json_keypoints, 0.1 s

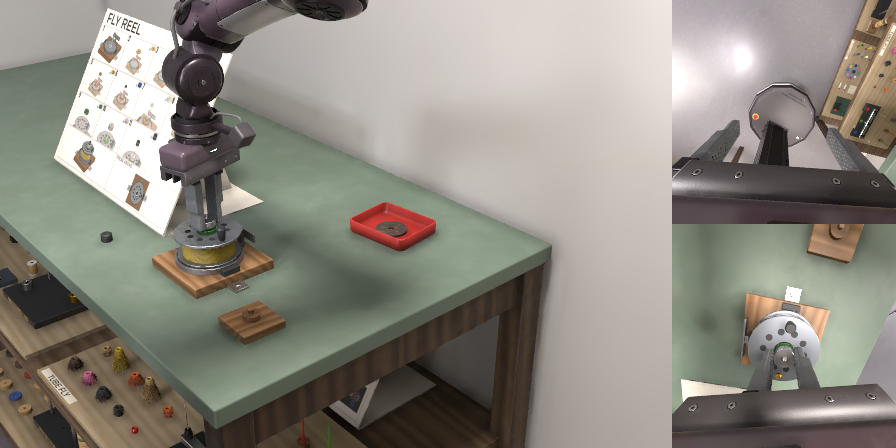R 361 -414 84, 0 0 -100, -51 86 0, 25. L 272 142 191, 0 0 -100, 42 -91 0, 110. Base. Camera -707 -124 623, 81 -37 -45, -43 -90 -2
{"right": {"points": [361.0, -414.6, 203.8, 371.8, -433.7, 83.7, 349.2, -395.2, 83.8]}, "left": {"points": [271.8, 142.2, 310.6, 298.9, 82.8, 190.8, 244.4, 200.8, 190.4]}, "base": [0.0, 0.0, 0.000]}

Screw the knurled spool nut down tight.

{"right": {"points": [362.4, -414.8, 203.8, 362.8, -430.0, 83.8, 360.3, -400.6, 83.7]}, "left": {"points": [271.6, 142.1, 310.6, 298.8, 82.7, 190.9, 244.3, 200.7, 190.4]}}
